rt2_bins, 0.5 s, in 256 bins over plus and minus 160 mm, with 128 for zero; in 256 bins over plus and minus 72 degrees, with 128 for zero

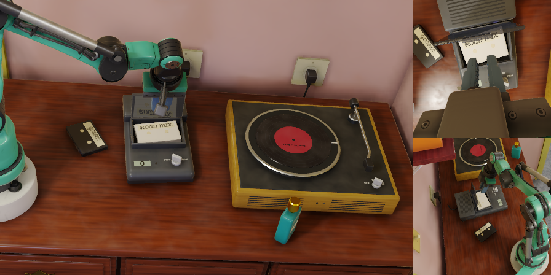R 314 -62 884, 17 31 -93, 87 -49 0, 12. Camera -224 -772 1658, 50 53 -69, 79 -60 11

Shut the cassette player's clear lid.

0 147 162 138 127 128 128 216
